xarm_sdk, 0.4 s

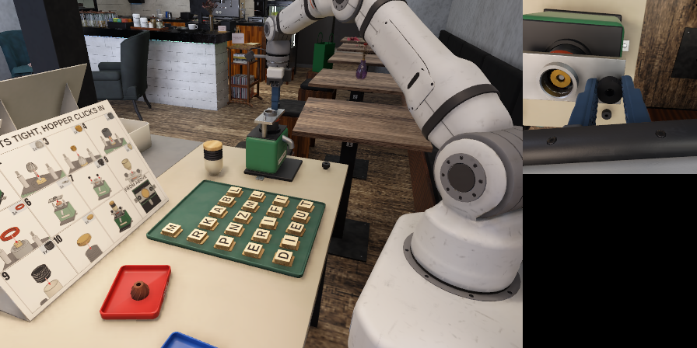R 637 -400 199, 0 0 -100, 39 -92 0, 24. Base. Camera 107 525 500, 47 -75 -46, -84 -54 2
arm.set_servo_cartesian([636.7, -400.2, 198.8, 179.8, -0.1, 23.2])
arm.set_gripper_position(189)
base.move(0.0, 0.0, 0.0)

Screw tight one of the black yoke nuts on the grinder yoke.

arm.set_servo_cartesian([636.4, -400.0, 198.5, 179.9, -0.4, -31.9])
arm.set_gripper_position(113)
base.move(0.2, 0.0, 0.0)
